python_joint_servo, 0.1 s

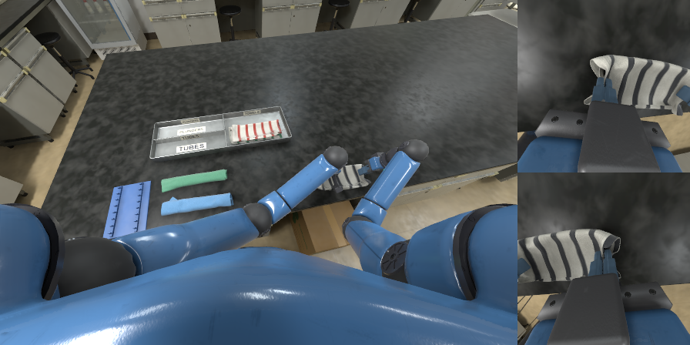R joints 39 21 96 17 -113 -38, 490 -468 818, 21 18 -96, 14 -98 -16, 6. L joints -54 38 67 -7 -91 58, 470 -275 818, 24 -13 -96, 6 -99 15, 3. Torso joints 580. Base. Head 0 60. Camera 97 0 1489, 50 0 -87, 0 -100 0
right.servo_j([0.678, 0.374, 1.674, 0.302, -1.979, -0.670])
right.gripper.move(0.006)
left.servo_j([-0.941, 0.670, 1.176, -0.118, -1.590, 1.006])
left.gripper.move(0.003)
torso.move(0.580)
base.move(0.000, 0.000, 0.000)
head.move(0.001, 1.046)

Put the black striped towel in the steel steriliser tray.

right.servo_j([0.680, 0.377, 1.683, 0.308, -1.988, -0.667])
right.gripper.move(0.007)
left.servo_j([-0.944, 0.670, 1.188, -0.125, -1.598, 1.006])
left.gripper.move(0.001)
